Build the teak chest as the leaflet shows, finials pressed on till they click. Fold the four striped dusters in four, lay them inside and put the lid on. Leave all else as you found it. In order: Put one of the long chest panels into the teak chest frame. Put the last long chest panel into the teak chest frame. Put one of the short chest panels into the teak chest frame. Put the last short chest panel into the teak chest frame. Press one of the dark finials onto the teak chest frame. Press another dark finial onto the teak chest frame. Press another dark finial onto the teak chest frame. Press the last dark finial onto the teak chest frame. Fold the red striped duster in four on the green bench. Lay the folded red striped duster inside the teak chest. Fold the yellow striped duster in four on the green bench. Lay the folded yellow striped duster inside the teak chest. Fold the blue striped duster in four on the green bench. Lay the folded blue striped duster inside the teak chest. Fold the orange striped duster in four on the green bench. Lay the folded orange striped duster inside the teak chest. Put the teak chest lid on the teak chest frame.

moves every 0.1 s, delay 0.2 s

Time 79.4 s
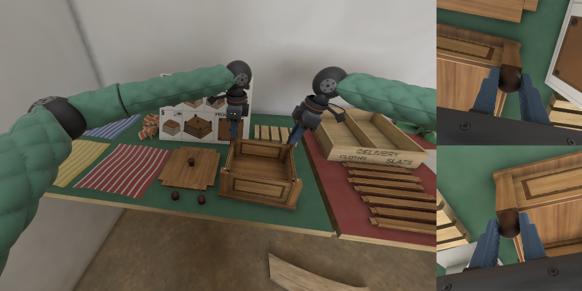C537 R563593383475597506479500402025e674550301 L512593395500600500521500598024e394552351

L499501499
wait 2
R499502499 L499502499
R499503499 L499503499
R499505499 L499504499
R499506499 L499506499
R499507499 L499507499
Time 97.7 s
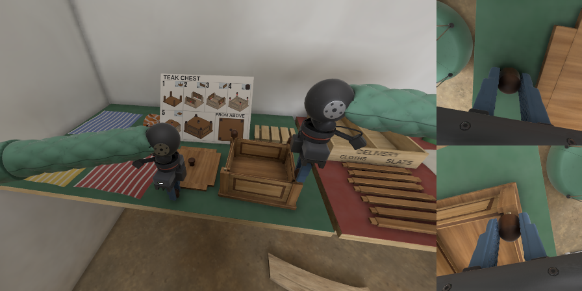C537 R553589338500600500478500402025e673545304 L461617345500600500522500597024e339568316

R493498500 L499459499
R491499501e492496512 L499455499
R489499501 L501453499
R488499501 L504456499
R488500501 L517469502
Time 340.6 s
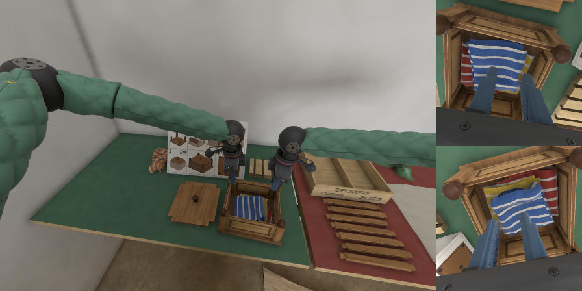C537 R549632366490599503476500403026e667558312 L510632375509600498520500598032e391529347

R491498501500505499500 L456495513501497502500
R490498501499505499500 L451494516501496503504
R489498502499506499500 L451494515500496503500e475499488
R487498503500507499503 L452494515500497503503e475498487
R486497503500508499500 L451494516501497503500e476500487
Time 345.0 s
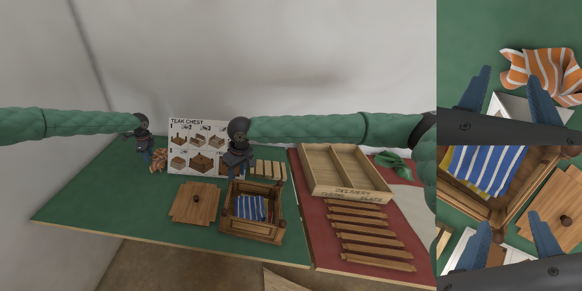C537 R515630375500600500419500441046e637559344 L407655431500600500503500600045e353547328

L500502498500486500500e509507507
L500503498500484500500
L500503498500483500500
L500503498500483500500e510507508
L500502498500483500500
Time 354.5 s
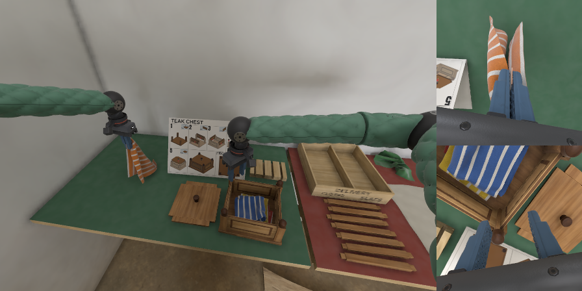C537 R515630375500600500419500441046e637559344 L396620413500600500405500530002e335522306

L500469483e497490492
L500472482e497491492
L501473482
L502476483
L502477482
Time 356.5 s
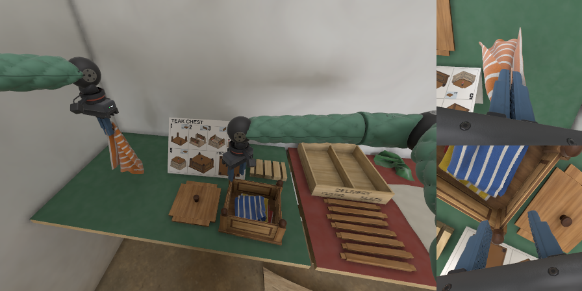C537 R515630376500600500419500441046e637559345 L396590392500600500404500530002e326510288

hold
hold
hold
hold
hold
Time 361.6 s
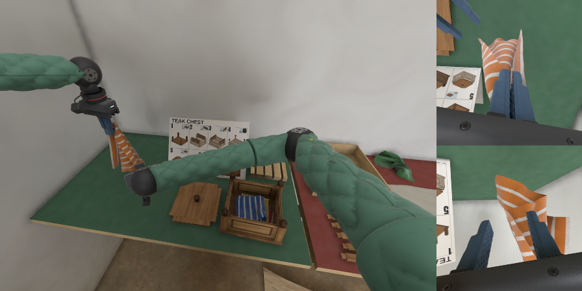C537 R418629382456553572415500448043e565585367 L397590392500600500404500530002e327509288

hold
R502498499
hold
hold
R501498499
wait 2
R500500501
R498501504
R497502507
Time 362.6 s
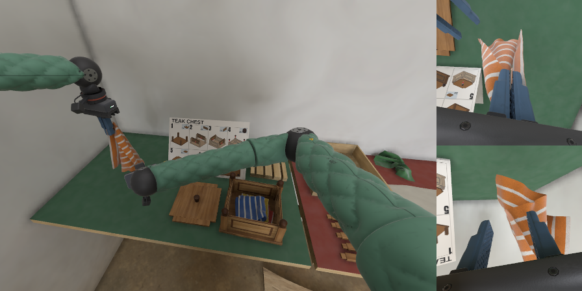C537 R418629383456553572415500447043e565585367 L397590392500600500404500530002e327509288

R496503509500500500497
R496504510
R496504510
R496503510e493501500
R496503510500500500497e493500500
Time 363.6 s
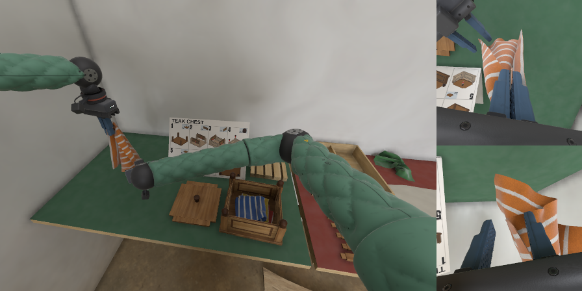C537 R413634393456554572415500448037e561586367 L397590392500600500404500530002e327509288

hold
hold
hold
R501499500501500500490
hold
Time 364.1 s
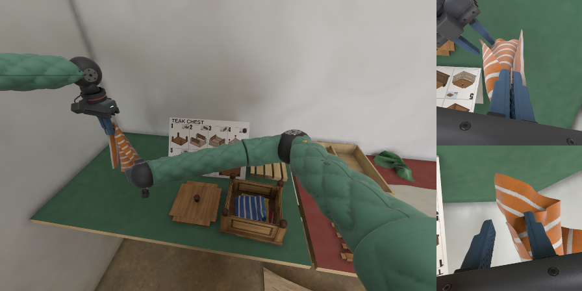C537 R412635395456554572415500448037e561587367 L397590392500600500404500530002e327509288

hold
hold
R501498498500500500491
hold
hold
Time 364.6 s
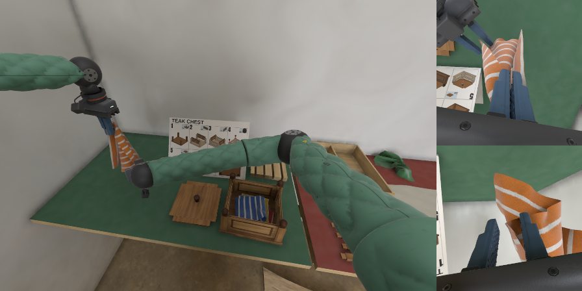C537 R412635395456553572415501448018e561587367 L397590392500600500404500530002e327509288

hold
R502498499500500500491
hold
hold
hold
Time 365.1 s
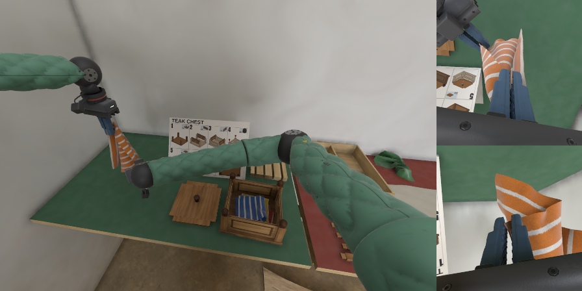C537 R413635395456553572415501448008e561587367 L397590392500600500404500530002e327509288

R501499499500500501495
hold
R501498499500500500500
hold
hold
hold
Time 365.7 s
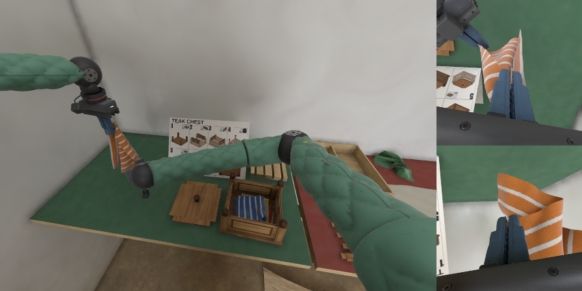C537 R412635395456553572415500448002e561587367 L397590392500600500404500530002e327509288

hold
hold
hold
hold
hold
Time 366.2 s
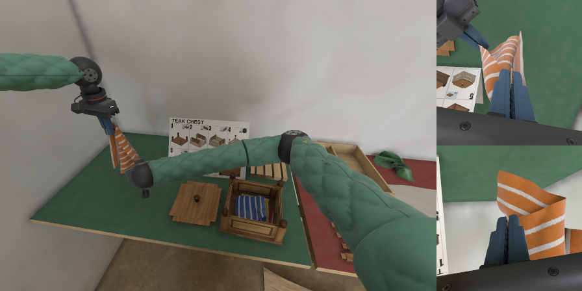C537 R412635395456553572415501448002e561587367 L397590392500600500404500530002e327509288

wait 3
R501498500500499500500 L501498498
R501497500499497499500
R500496500499495498500 L500498497
R500495501499493497500 L499499497
R500494502498490496500e503482504 L499499496500499500500
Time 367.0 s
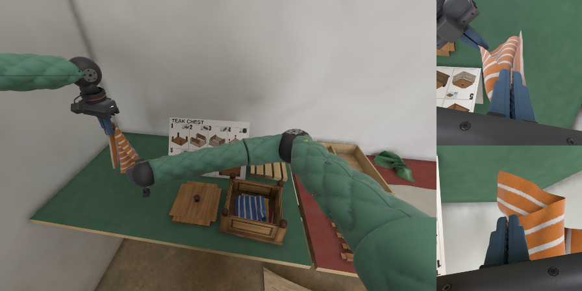C537 R412634395454554570417501444002e562585367 L397590392500600500404500530002e327509288

R501492503497488495500e505476505 L499499496
R501491502497486494500e504474505 L498499495500499500500
R501492503497485494500e503471505 L498500494
R500491503496484493500 L497500494500499500500
R500490502496484493500 L497500494500498500500
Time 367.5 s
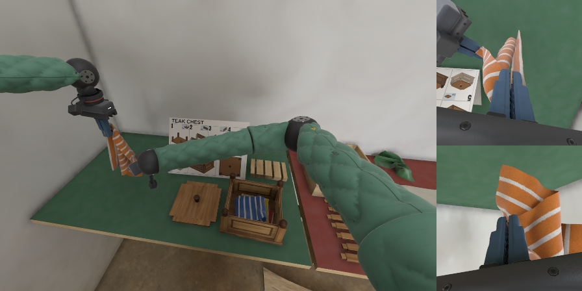C537 R412632397445562556432506427002e566572369 L395591390500600500404500528002e325510286

R501491502496484494500 L496500493
R501491503496484494500 L495500492500499500500
R501491503497484493500 L495500491500498500500
R501490502497484493500e487462501 L495500490e501504503
R502490502496484493500e485466500 L495500490500498500500
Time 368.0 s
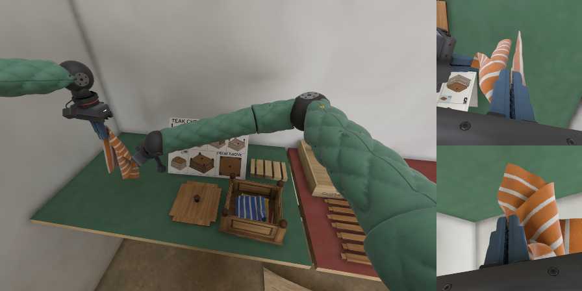C537 R411628399440572534457508410002e566553371 L392592386501600500403501525002e323512282

R503490503496485493500e488477499 L494500490501497500500
R503491502497485494500e489492500 L494501489
R502491502497484494500 L494502489500498500500e495511498
R502490503497484493500 L495501489500497500500e494516499
R503493502497484493500 L496504487499497501500e494517498
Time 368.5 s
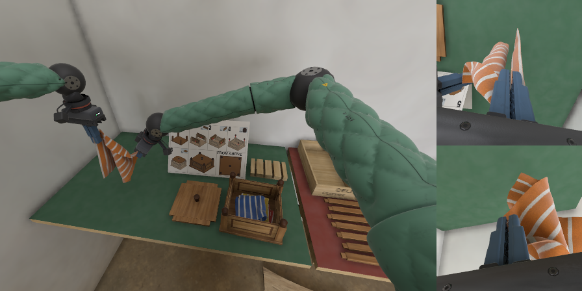C537 R412623401443581512486505401002e563540371 L388593382501600501402501521002e319514277

R502491502498484494500 L497502487500497500500
R501491501499484494500 L498502487500497500500
R499490501501484494500 L499502486500497500500
R498491501503484494500 L500502486500496500500
R498492501504485495500e476504500 L501503487500496500500
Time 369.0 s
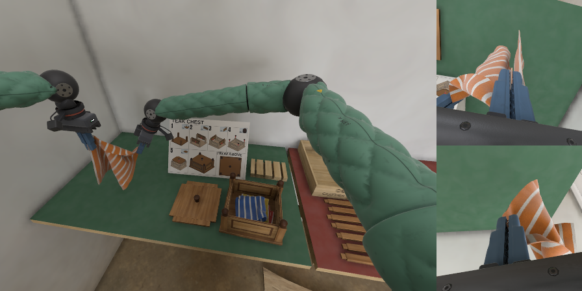C537 R412619403452588494517502401002e558545371 L386596375500600500401500516002e315520271

R497492501505485495500e477502499 L503503487500496500500
R497492502505485495500e474501499 L504503486500496500500
R497492502505484495500 L506503486500496500500
R497491502505484495500 L507503487500497500500
R498491502505484495500 L507504488500497500500
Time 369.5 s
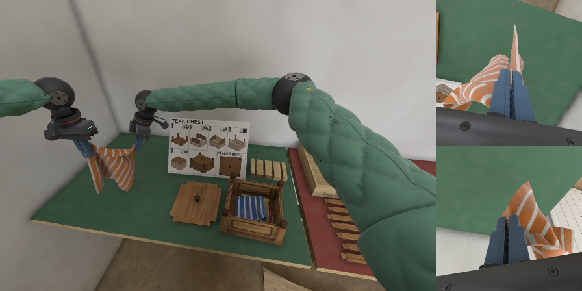C537 R410616404464592489545507411002e550543371 L387598368500600501400500508002e313522267

R497491502505485495500 L507503489500497500500
R497491503505485495500 L507502489500497500500
R497491502505484495500e472498496 L506502489500497500500
R497491502506484495500e471497496 L506502490500497500500e501500503
R497491502505485495500e473498495 L506502491500497500500
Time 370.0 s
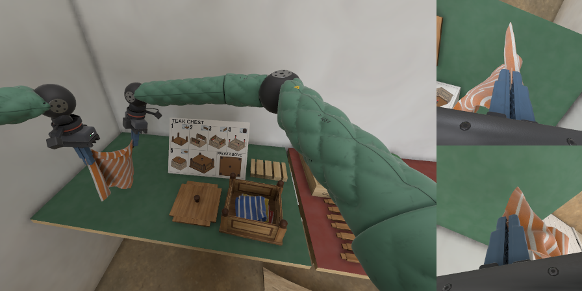C537 R408612406476596488570509429002e540540370 L390601362500600500400500503002e312523264

R497492502505485495500 L506501491500498500500
R497491503505484495500 L505502492500498500500
R497491503505484494500 L505501493500498500500
R498492503505484495500 L505501493499498500500
R497492502505485495500 L504500494500498500500
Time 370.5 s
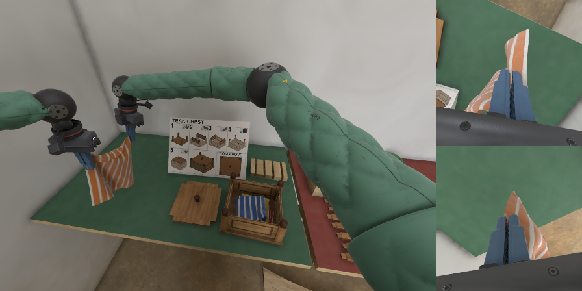C537 R406607408489599492588506454002e531536368 L392602359500600501400500498002e312523263

R498491503505486495500e475498493 L504500494
R498492502504487496500e476497493 L503500495500499500500
R499493502504490497500e479502495 L503500496
R499494501503492497500e481505495 L503499496500499500500
R499496500502494498500e483507496
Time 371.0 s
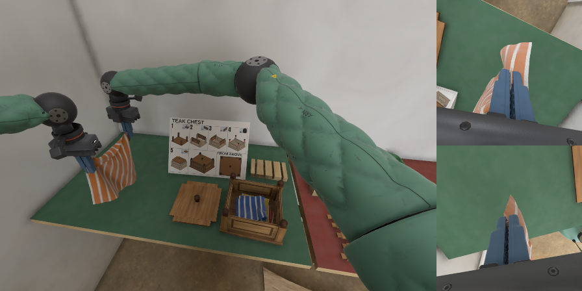C537 R404604410498600498597501477002e524532366 L394604356501600500400501496002e312524263

R500497500501496499500e484508497 L502499498
L502499498
hold
hold
hold
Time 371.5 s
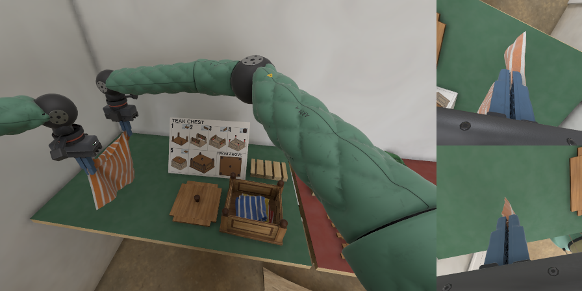C537 R403604411500600500599500484002e522531365 L394604356501600500400501496002e312524263

hold
R501498499
hold
hold
hold
hold
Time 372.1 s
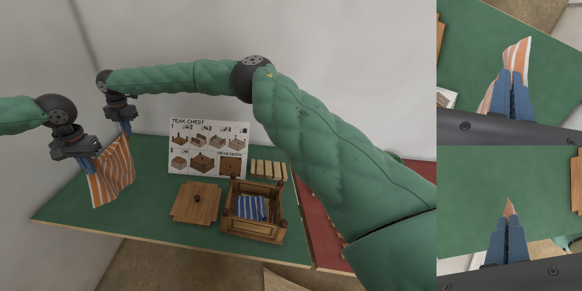C537 R403604411500600500599500483002e522531365 L394604356501600500400501496002e312524263

hold
hold
hold
hold
hold
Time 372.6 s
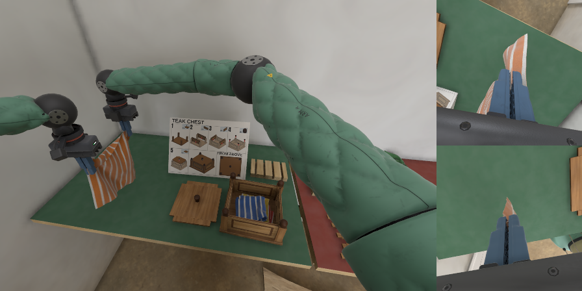C537 R403604411500600500599500483002e522531365 L394604356501600500400501496002e312524263

hold
hold
hold
hold
hold
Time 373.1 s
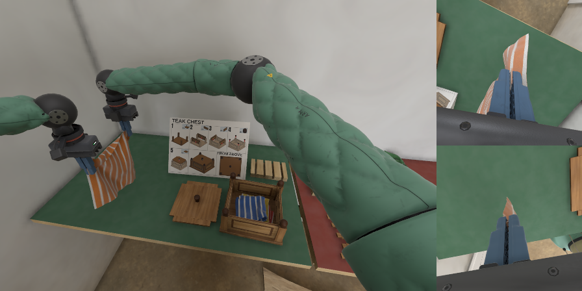C537 R403604411500600500599500483002e522531365 L394604356501600500400501496002e312524263

hold
hold
R499500499 L499501499
R495501500 L495505500500499501500
R490504500 L490510501
R486506501 L486514502500499500500e497515500
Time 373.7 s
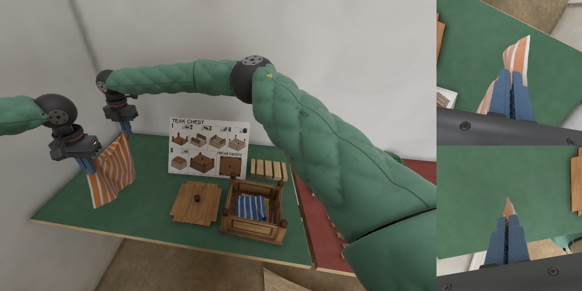C537 R402604411500600500599500483002e520532365 L393605356500600500400500496002e311525262

R483508501 L482517502e495521497
R482508502 L481518502500499500500
R482508501 L482519501500498500500
R482508501 L483519502
R483508502e461519485 L483518502501499501500
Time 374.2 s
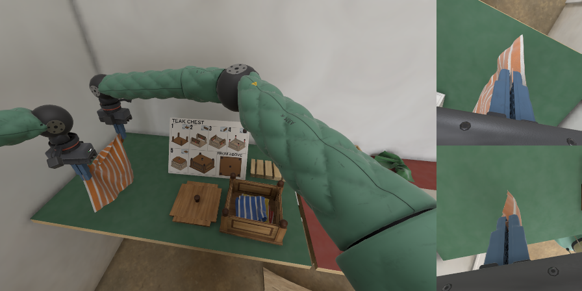C537 R394609412501600500599499483002e509538362 L384614357501600500400501494002e309533259

R483508502e459518483 L482518502
R482508501e458521481 L481518502500498500500
R483508501e461523480 L483518502
R488509501501499502500e468520485 L488519501500497500500
R495511500501499503500 L494518500501496501500
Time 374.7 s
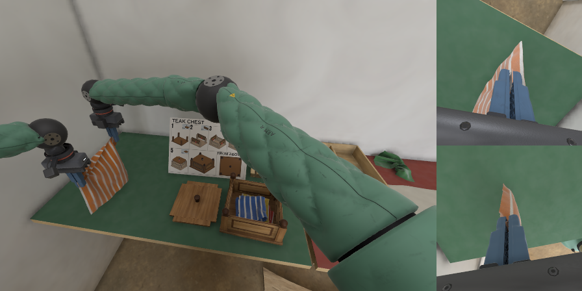C537 R383614414500600500599499483002e495544356 L374625359500600500400500491002e308537256

R504512499501500504500 L503517498500495501500e501516508
R510510499501500506500 L510514498500494500500e502513511
R516513498501500507500 L515515497500492500500
R518514497501500507500 L518513496500492500500
R519515496501500506500 L519513495500493500500
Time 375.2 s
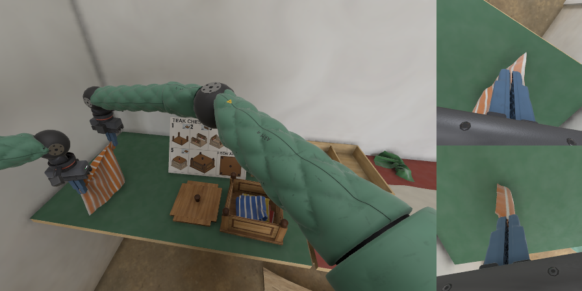C537 R383621414493600502599507484002e504546360 L374635359500600500402500482002e308541258

R518514496500500505500 L517512495500494500500
R518514496500500505500e517512506 L517512495500494501500
R518514497501500505500 L518511495501495501500
R520514497501500505500 L520511495501496501500
R520515496500500504500 L519511495500497501500
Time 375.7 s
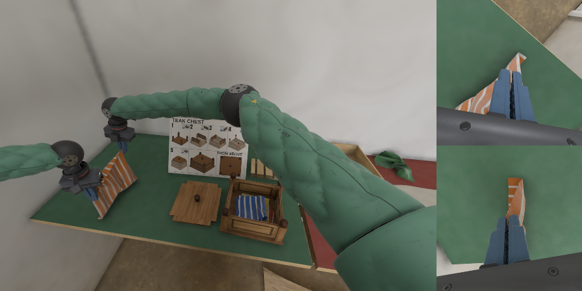C537 R392630412483599503597517484002e520549366 L383643357499600501405499470002e310543265

R520515497500500504500 L519510496500497501500
R519515497501500504500 L519510496500496501500
R519514497501500505500 L518510496500496501500
R519514496501500505500e516515503 L519510496500497501500e509501522
R519514496500500504500e515515502 L518510496501497501500
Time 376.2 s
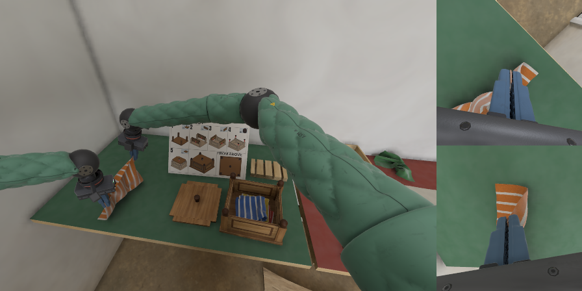C537 R401639411476597505596525485002e534554369 L392650355497600501407498464002e312545273

R518514496500500504500e515515501 L518510496501496501500
R519515496501500504500 L518510495500496501500
R519514497501500504500 L519510496500497501500
R520516496500500504500 L519511495500496501500
R519515496500500505500 L519510496501496501500
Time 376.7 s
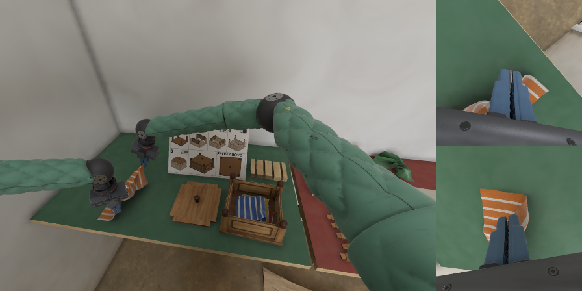C537 R411649410468595506593532485002e546559371 L402657354495600501409496458002e316547282

R518514497501500505500 L518509496501497501500
R518514496501500504500 L519510495500497501500
R518514496501500504500e514516499 L519510496500496501500
R519515497501500504500e514515499 L518510496500496501500e511508522
R518514497501499504500 L518510496500497501500e512506521
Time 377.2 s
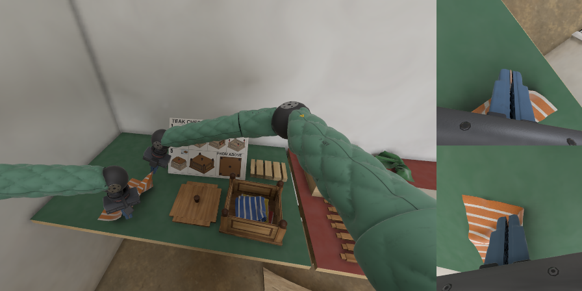C537 R419657408462592507591539485002e556564371 L410662352493600502412495453002e320550289

R519514496500500504500 L518510496501497501500
R518513496500500504500 L518509496501497500500
R516511497501500504500 L517508496500497500500
R515509497501500503500 L515507496500497500500
R514508497500500503500 L514506497
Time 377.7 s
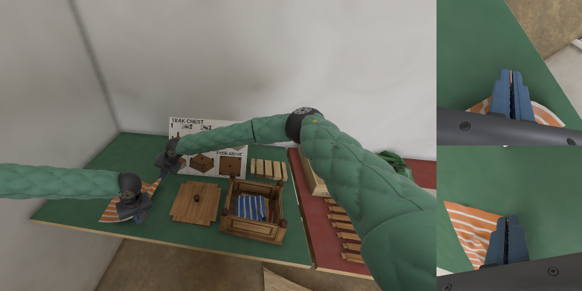C537 R429665406454589508588546486002e569570369 L420668350492600502416494447002e326553299

R512507497500500503500 L514505497500498500500
R513507498 L514506496
R514507497501500502500e507509497 L514507496500498500500e512506516
R513507497501500503500 L514506497501498500500e513505515
R512506498 L512504497e510508511
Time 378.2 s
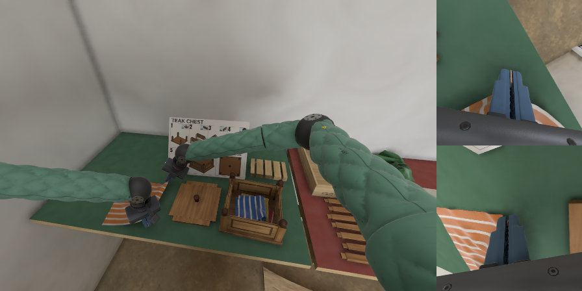C537 R436670406450586508585550486002e577574368 L427672349492600501418494443002e331557305

R508504498500500502500 L510503497500499500500e508507509
R505501498 Le505504506
L502499499
hold
hold
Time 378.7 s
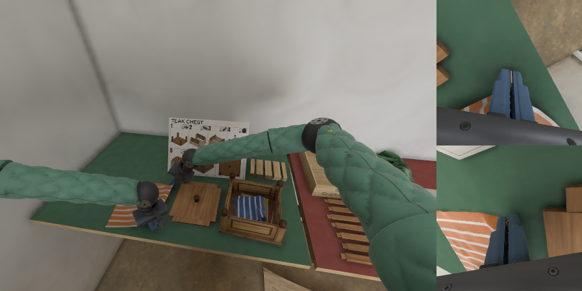C537 R440674405448585509584553486002e580576367 L432675348492600502419494442002e333559308

hold
R501498499500500500511 L501499499500500501511
hold
L501498499500500500500
R501499499
R501499499500500500513 L501498499500500500513
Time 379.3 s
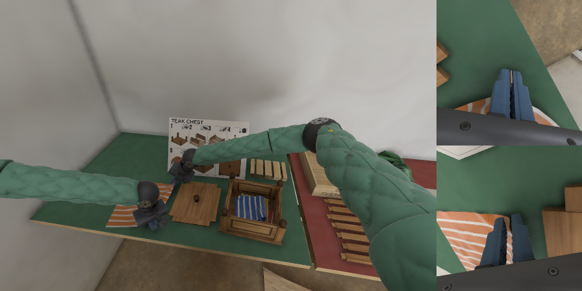C537 R440673405448585509584553486013e581576367 L432675348491600502419494442012e333559308

L501499499
hold
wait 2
R503495498 L501495498
R505491498500500500503 L502490497500500500507
R508486498 L503484496
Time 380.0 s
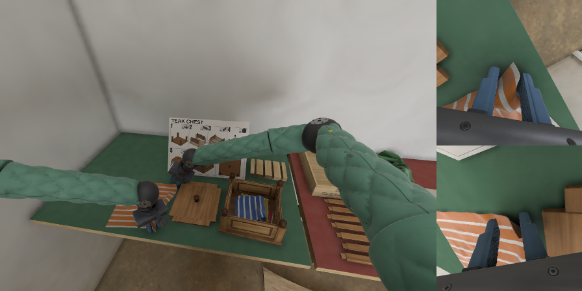C537 R440673405448585508584553486026e581576367 L432675348492600501419494442026e333559308

R509483497500500499507 L502480495500501500512
R504480497500500497500 L498478496500505499500
R497479498499500494507 L493477497500509497505
R489478498498500489500e468480508 L487477498499512496500e487485483
R482479498498500486506e456476509 L484477499498514496503
